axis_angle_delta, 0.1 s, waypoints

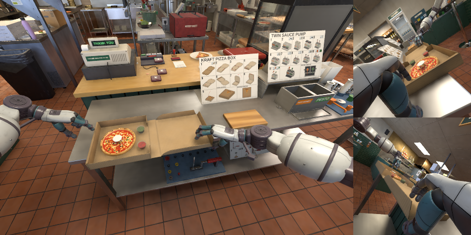R 621 -251 14, 32 51 -80, 44 66 60, 68, tips 21 13 153, 33 102 154, 9 102 155. L 766 352 60, 1 -32 -95, -2 95 -32, 54, tips 21 -7 153, 21 -109 154, 8 -54 93. Base. Head -11 42. Camera 186 -16 611, 72 -15 -67, -20 -98 0

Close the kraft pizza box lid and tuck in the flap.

right position: 0.3 0.5 0.0; rotation: -0.35 0.29 -0.89 0.2; gripper: 6.8; thumb: 0.0 0.1 0.0; index: 0.0 0.0 0.0; middle: 0.0 0.0 0.0
left position: 0.0 0.0 -0.1; gripper: 5.4; thumb: 0.0 0.0 0.0; index: 0.0 0.0 0.0; middle: 0.0 0.0 0.0
base: 0.0 0.0 0.0
head: 0.2 0.0
